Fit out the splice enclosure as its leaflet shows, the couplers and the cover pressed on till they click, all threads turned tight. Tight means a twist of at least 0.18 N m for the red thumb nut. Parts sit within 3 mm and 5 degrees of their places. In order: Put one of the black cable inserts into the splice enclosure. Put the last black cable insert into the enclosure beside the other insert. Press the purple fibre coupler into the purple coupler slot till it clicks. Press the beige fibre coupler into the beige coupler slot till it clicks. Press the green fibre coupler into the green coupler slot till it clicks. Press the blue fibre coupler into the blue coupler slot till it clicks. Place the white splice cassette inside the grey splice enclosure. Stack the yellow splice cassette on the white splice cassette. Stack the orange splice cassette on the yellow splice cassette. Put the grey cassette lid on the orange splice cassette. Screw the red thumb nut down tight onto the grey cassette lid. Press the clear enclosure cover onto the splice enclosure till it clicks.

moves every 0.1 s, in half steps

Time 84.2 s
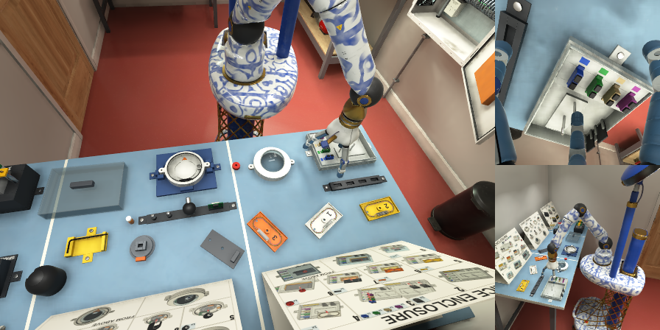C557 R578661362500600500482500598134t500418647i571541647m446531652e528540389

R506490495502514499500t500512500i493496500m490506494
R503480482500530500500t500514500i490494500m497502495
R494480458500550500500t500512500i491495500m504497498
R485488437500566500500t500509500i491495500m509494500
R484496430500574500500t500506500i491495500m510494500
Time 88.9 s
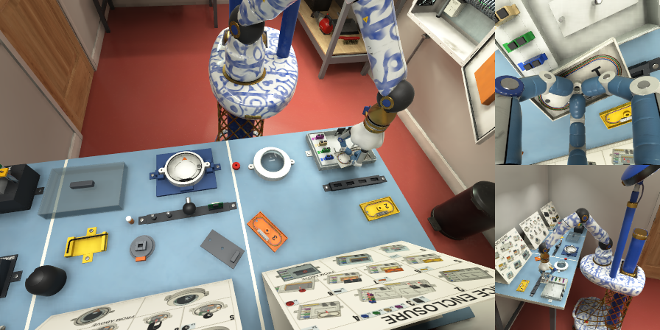C557 R594656358503600502572499431010t500486632i511507633m490506632e548542400

R559506612504522499500
R545518582503512497500
R529526551502506499500
R513520525
Rt500502498i497498497m503498498
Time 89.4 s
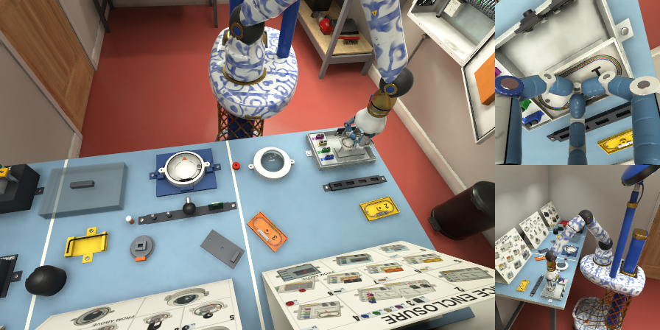C557 R603660374504600503566500425010t500486632i511507633m490506632e554541408

hold
R499500498
hold
R499502496500502503500
R496502493501504507500
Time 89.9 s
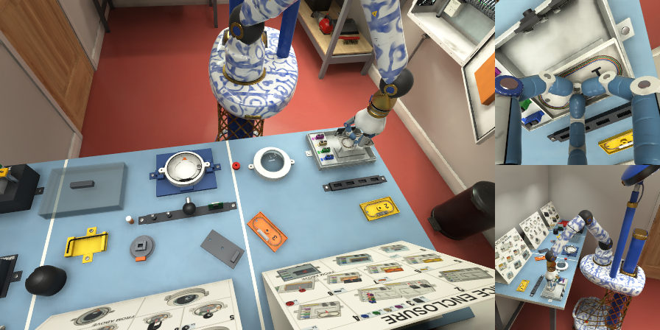C557 R602661374503600503565501424010t500486632i511507632m490506632e554541408

R498506494
R500508497
R500510500
R500512500
R500512500
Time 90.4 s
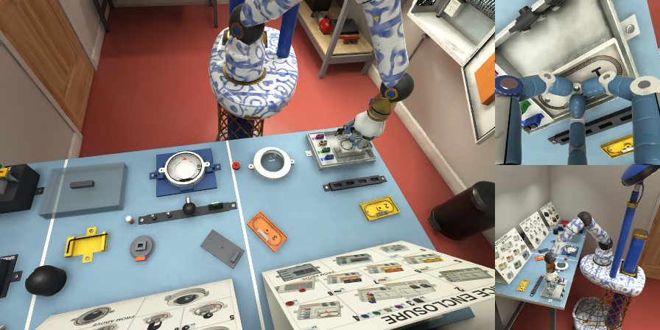C557 R602664373501600504564502424010t500486632i511507632m490506632e556543407

R500510500
R498510501
R498512501
R500512500
R500512500
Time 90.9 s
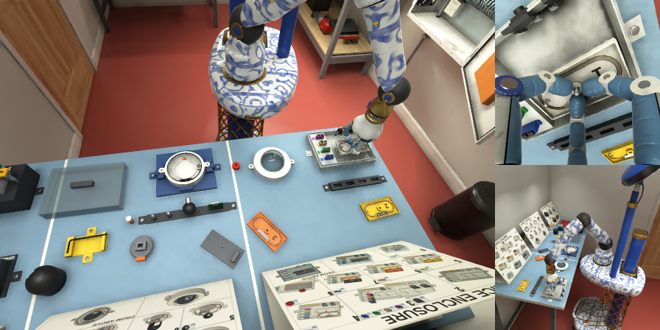C557 R602666374501600504564502424010t500486632i511507632m490506632e557545406

R500510500
R499510498
R500510500
R500512500
R500512500
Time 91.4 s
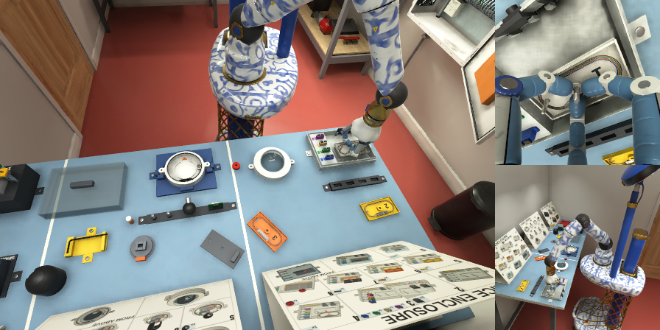C557 R602670373501600504564502424010t500486632i511507632m490506632e558547405

R500512500
R500510500
R500510500
R498510501
Ri497499499
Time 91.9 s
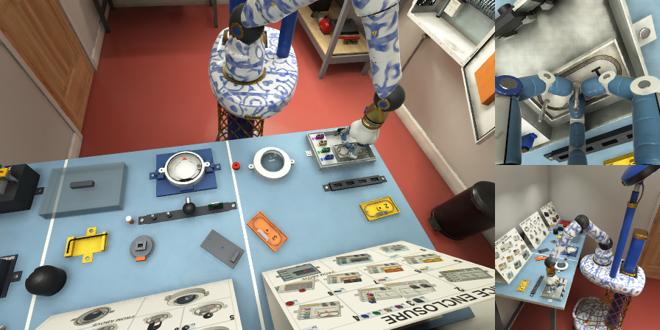C557 R602672373501600504564502424010t500486632i511507632m490506632e559548404

R500500500t500503499i496498499
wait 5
Rt500502499i498499499m502499499
R498502501t500501500i499500500m501500500
Rt500499500i501500500m499500500
Rt500498500i502501500m498501500
Rt500497500m497501500
R500502500t500497500i503502500m497502500
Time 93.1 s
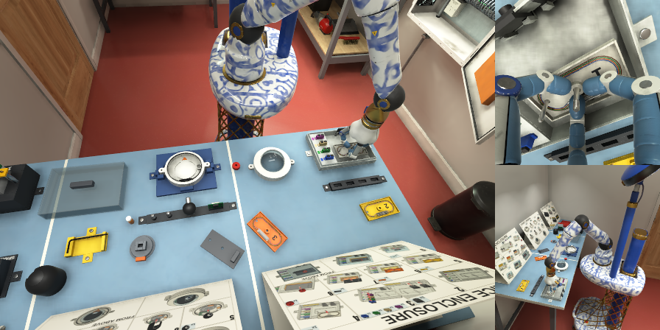C557 R602672374501600504564502424013t500483632i513508633m489506631e559548404

Rt500497500i503502500m495503501
hold
R499498498t500499500m495503502
R499482498m495503502
R500464497m496502502
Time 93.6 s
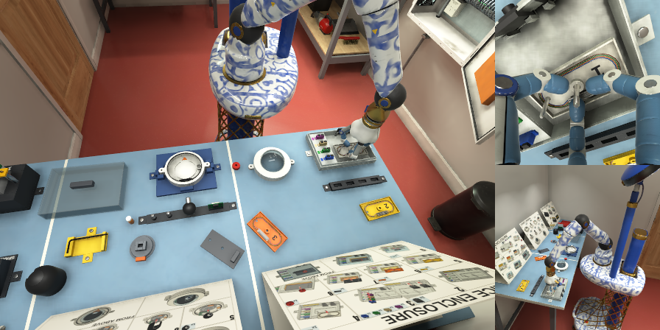C557 R602670373501600504564502424021t500481632i515510633m483509632e559547405

R504448486i501500500
R506446466500498500500m501500500
R515464430498496501500m501500500
R521486400497494500500
R524500382497492500500
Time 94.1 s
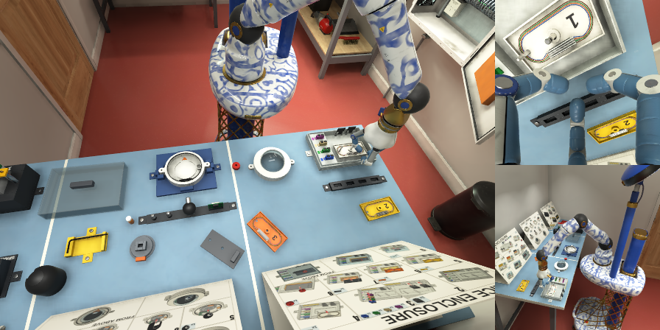C557 R606661357501600503567502426022t500481632i516510633m483509633e557548401

R523502377497492500500
R524502379497494500500
R526502380497494500500
R522510386497494500500
R520520398496494498500
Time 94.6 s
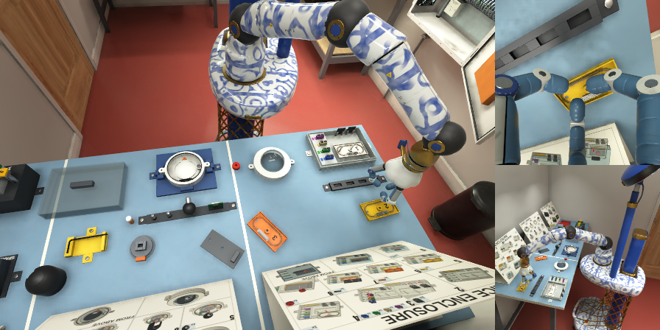C557 R611662326500600502571502430022t500481632i516510633m483509633e560570385

R514534432
R509542467
R505530491497500500500
hold
R500500500
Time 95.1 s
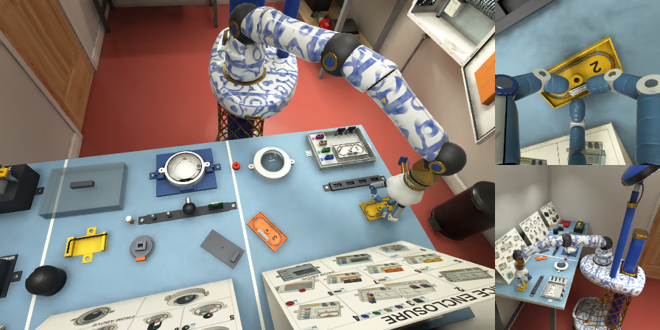C557 R613668320500600500572500430022t500481632i516510633m483509633e562586380

hold
R500502500
R500512497
R498524494
R496528495
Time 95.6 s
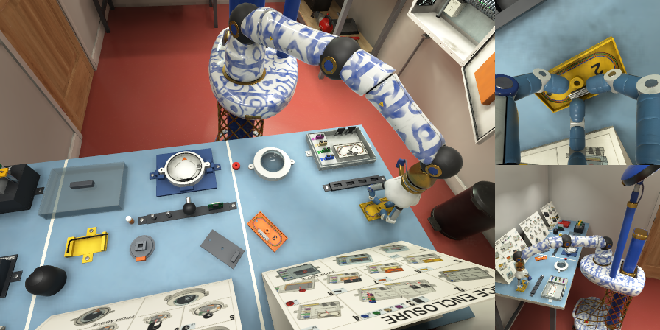C557 R613672319500600500572500430022t500481632i516510633m483509633e562588379

R499524498t500502501i498498500m502499500
R500514500t500504501i496497500m504498500
R500506500t500505500i496497500m504498500
Rt500505500i495498500m504498501
Rt500499500i495498500m504498501
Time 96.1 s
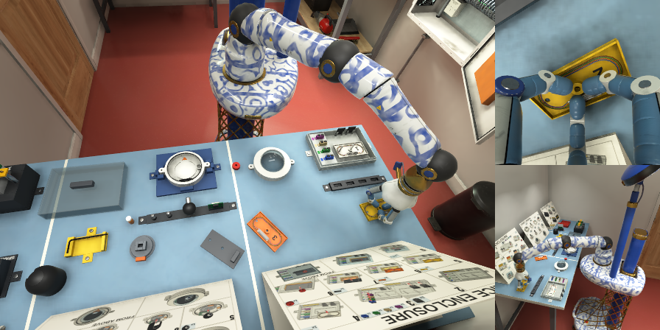C557 R613674319500600500572500430012t500486633i512507633m488507633e562590379

Ri500500499m504498501
Rt500500499i499499499m501500499
Rt500504498i496498497m503499497
Rt500505498i494496497m504498497
Rt500503499i495497498m503498498
Rt500503499i495496497m504498498
R498498501
R498478507500502500500
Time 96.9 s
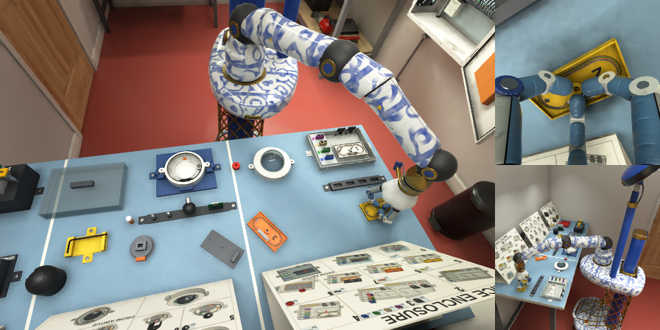C557 R613674319500600500572500430010t500486633i511507633m490506633e562590379

R497454518m504497497
R491436549502502499500i496498497m503498497
R485434582502504499500
R480446607500506497500
R476462618502506496500i495497496m504497497
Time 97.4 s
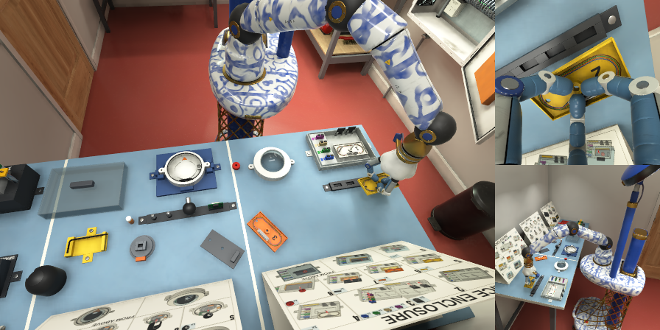C557 R609660337503600500569498428010t500486633i511507633m490506632e559563388

R474478625503506497500t500504497i494497496m505497497
R474488625504506499500
R475496624503506500500e487436566
R478502614503504500500e490450560
R483512589
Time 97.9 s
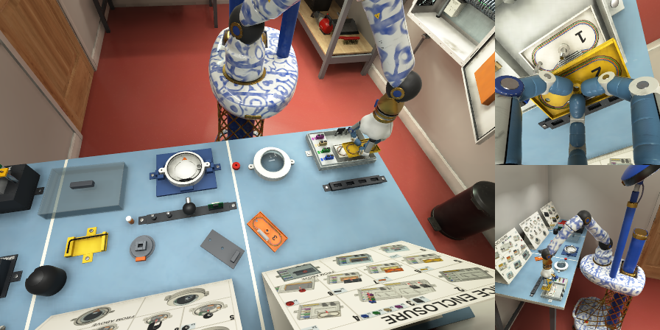C557 R604658366505600501566498425010t500486633i511507633m490506633e554542405

R489518556503502500500
R495514525i495497497
Rt500503498i496498497m504498498
hold
R500500500
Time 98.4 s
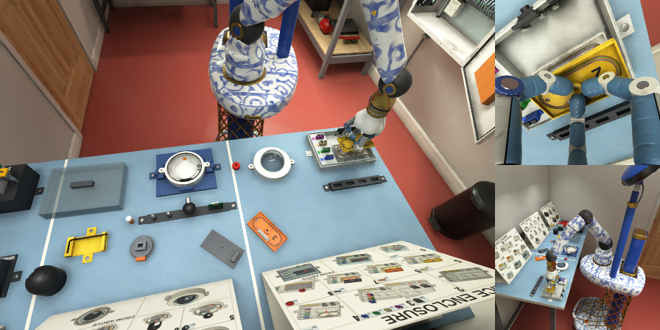C557 R602661373504600502565499424010t500486633i511507633m490506633e554541408

hold
R501502502499502506500
R501502502499504511500
R503506500498502510500
R500510500
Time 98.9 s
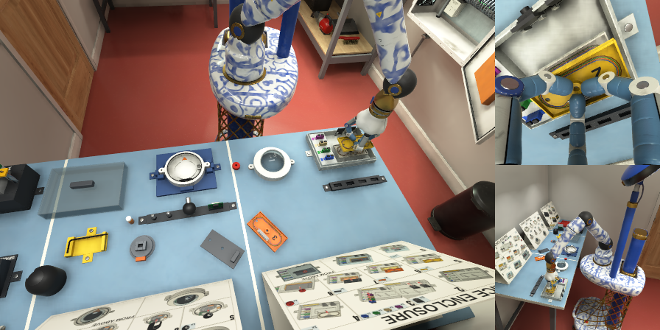C557 R603662374499600501564502423010t500486633i511507633m490506633e556543409

R499512498
R499510498
R500510500
R500512500
R500512500
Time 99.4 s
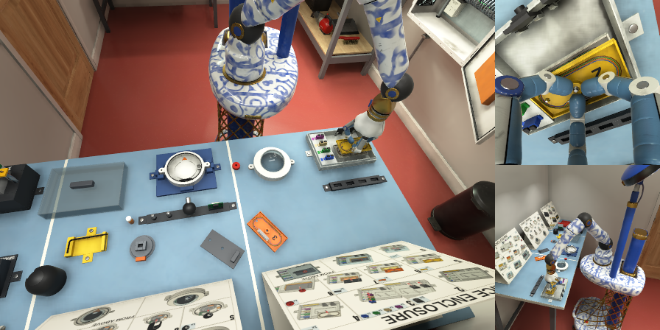C557 R602665373499600501564502423010t500486633i511507633m490506633e558544408

R500512500
R498510501
R500510500
R500510500
R500512500
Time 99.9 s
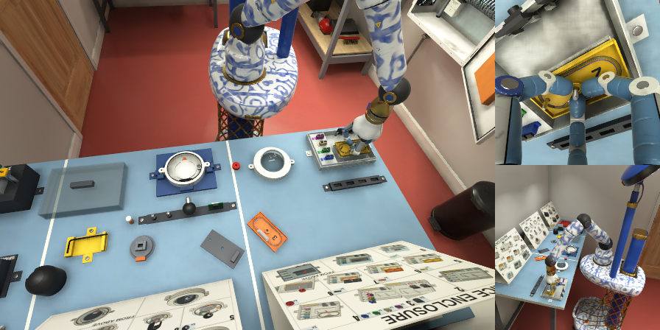C557 R603668373499600501564501423010t500486633i511507633m490506633e559546407

R498512501
R498512501
R500510500
R500500500
hold
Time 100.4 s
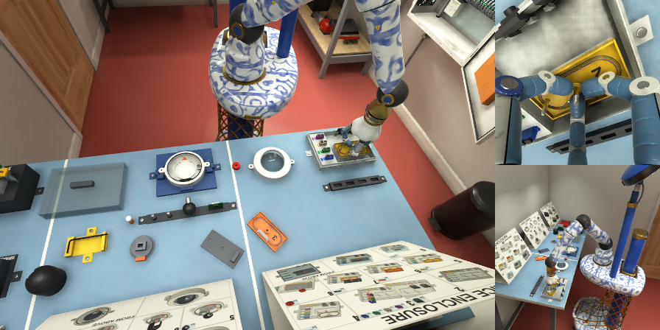C557 R602670374499600501564501423010t500486632i511507632m490506633e560547407

Rm505498496
hold
Rm505498497
hold
Rm504498497
Rt500501499i498499499m502499499
Rt500499500i501500500m499500500
R500502500i501501500m499501500
Rt500498500i502501500m498501500
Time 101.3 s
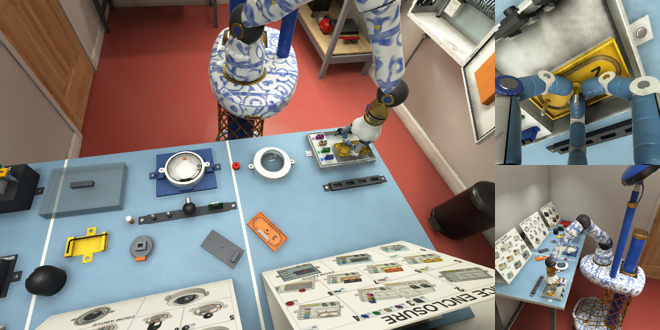C557 R602670374499600501564501423011t500485632i511507632m489506632e560547407

Rt500497500i503502500m497502500
Rt500496500i504502500m496502500
Rm496503500
Rt500499500m496502501
R499498498m497502501
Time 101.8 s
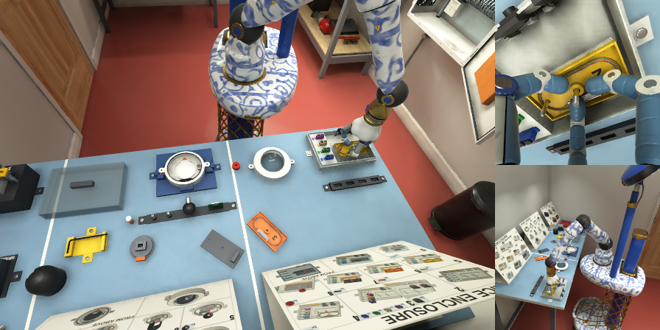C557 R602670374499600501564501423020t500481632i515510632m486508632e560547407

R499484498m497502501
R499466498500502500500
R487450487500506500500
R467442470500514500500i501500500m500499500
R441452445500522500500m501499500
